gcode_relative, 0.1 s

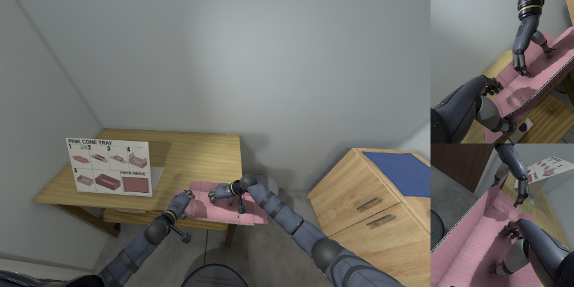R 448 1 817, 1 1 -100, 10 99 1, 77, tips 15 1 125, 21 92 125, 4 94 125, -12 92 122, -28 94 107. L 406 156 842, 33 -9 -94, -90 27 -34, 77, tips 15 0 124, 21 -93 125, 4 -92 125, -12 -94 122, -28 -95 107. Base. Camera 131 7 1540, 72 6 -70, 8 -100 0

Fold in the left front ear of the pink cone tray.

T1 G91 G1 X0.0 Y0.0 Z0.0 A0.0 B0.0 C0.0 S76.5
T1 M100 (index) 0.0 -1.0 0.0
T1 M100 (middle) -0.3 -2.7 -1.1
T2 G91 G1 X10.7 Y-7.9 Z1.2 A0.0 B0.0 C0.5 S76.7
